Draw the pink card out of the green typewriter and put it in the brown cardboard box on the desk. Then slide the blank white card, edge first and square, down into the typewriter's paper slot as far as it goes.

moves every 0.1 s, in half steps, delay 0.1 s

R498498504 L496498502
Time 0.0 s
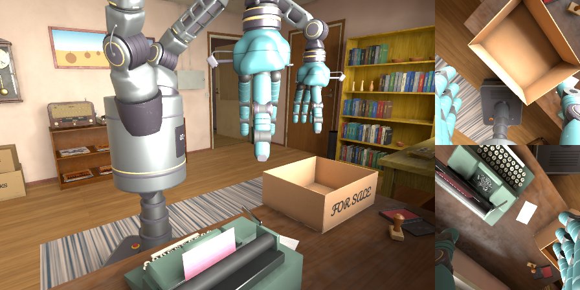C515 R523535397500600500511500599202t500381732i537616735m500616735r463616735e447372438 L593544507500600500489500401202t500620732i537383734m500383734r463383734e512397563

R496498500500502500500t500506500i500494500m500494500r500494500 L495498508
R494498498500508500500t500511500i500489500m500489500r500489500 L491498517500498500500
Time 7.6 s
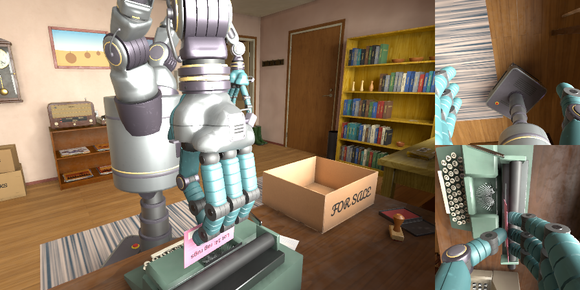C515 R494563352501600500567499426000t500484731i537510734m500510735r463511734e466392423 L528544640501600500549500413202t500620732i537383734m500383734r463383734e463366632

hold
hold
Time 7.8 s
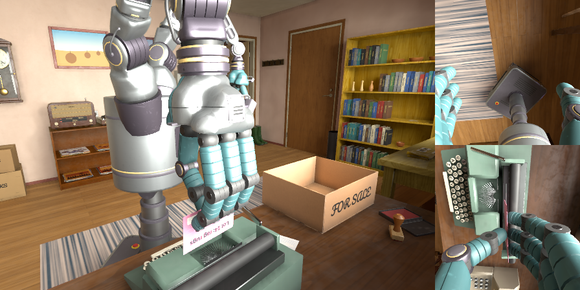C515 R494558352501600500567499426000t500484731i537510734m500510735r463511734e464388425 L528544640501600500549499413202t500620732i537383734m500383734r463383734e463366632

hold
hold
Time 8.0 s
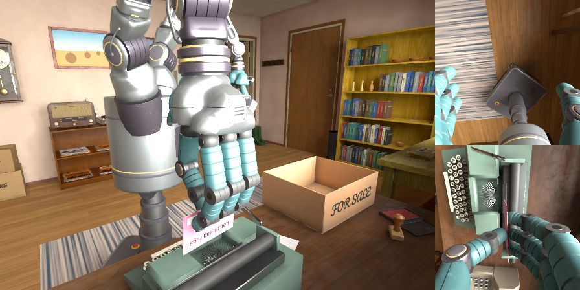C515 R494559352501600500568500426000t500484731i537510734m500510735r463511734e464389425 L529544639501600500549500413202t500620732i537383734m500383734r463383734e463366632

R503490512498498500500
R512482523498494498500
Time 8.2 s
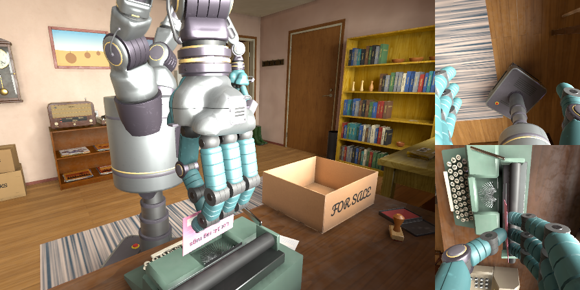C515 R494559352500600500568500426000t500484731i537510734m500510735r463511734e464389425 L529544639501600500549500413202t500620732i537383734m500383734r463383734e463366631

R525476540496490496500
R536474554494484494500
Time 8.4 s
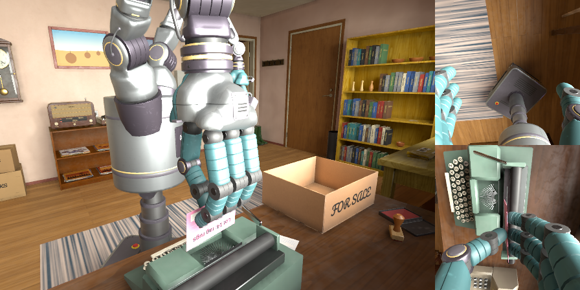C515 R497556355502600499570498429000t500484731i537510734m500510735r463511734e463386428 L528544640501600500549500413202t500620732i537383734m500383734r463383734e463366632

R549476573493480492500
R558480582493478492500
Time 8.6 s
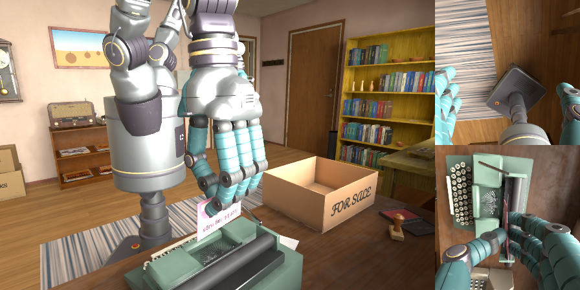C515 R502554362505600496575494434000t500484731i537510734m500510735r463511734e461382432 L528544640501600500549500413202t500620732i537383734m500383734r463383734e463366632

R562490590495476492500e516490529
R564498592495474490500e522496525
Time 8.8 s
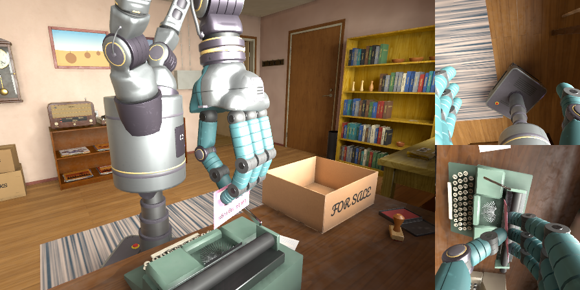C515 R507553368507600495578491439000t500484731i537510734m500510735r463511734e460380434 L528544640501600500549500413202t500620732i537383734m500383734r463383734e463366632

R564502592495474490500e519498519
R564502592495476490500e519500513
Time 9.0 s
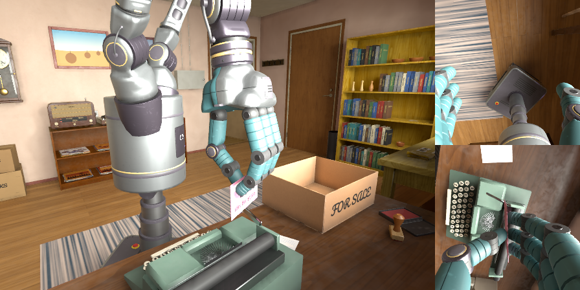C515 R514554377511599493584487447000t500484731i537510734m500510735r463511734e461378438 L529544640501600500549500413202t500620732i537383734m500383734r463383734e463366632

R564502594495476488500e521504511
R564502594495476488500
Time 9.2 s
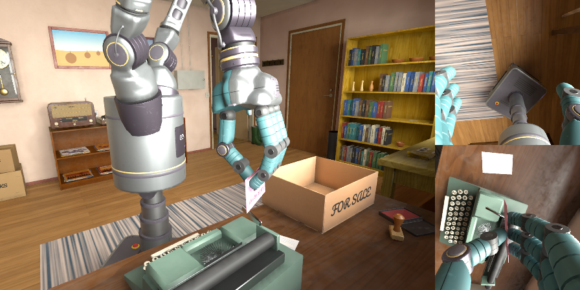C515 R523555389516598492588482456000t500484731i537510734m500510735r463511734e462376442 L528544639501600500549500413202t500620732i537383734m500383734r463383734e463365631

R564502594497476488500
R564502592497474488500
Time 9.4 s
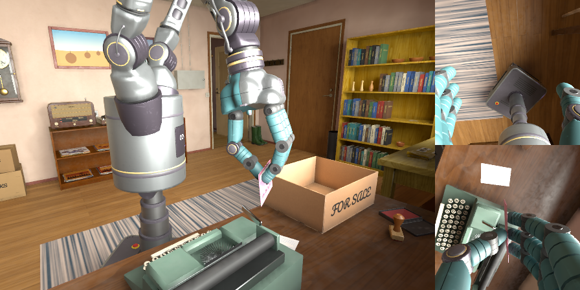C515 R528555395519598491590479462000t500484731i537510734m500510735r463511734e462375443 L528544640501600500549500413202t500620732i537383734m500383734r463383734e463366631

R564504592499474488500
R564504592499474486500
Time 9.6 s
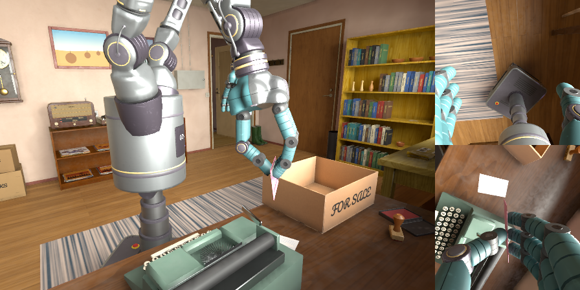C515 R537556407525597492593474473000t500484731i537510734m500510735r463511734e465375445 L528544640501600500549500413202t500620732i537383734m500383734r463383734e463366631

R564502592501476486500
R564502592501476486500
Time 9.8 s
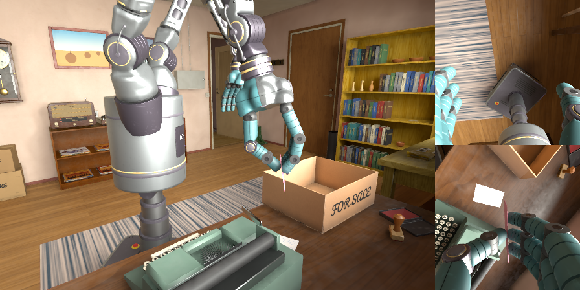C515 R544557416529595494594470481000t500484731i537510734m500510735r463511734e466376445 L528544640501600500549500413202t500620732i537383734m500383734r463383734e463365631

R564502592501476486500
R564504592499474486500
